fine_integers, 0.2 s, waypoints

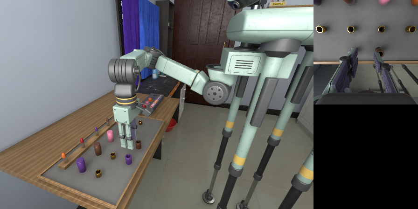R 519 307 79, -1 -1 -100, -4 -100 1, 38. Base. Camera 313 681 419, 25 -87 -43, -96 -29 1
51914,30665,7944,31309,-690,-152,3760,0,0,0

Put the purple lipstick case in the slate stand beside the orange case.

51472,33692,7044,31405,-680,-104,3761,-3,-9,0
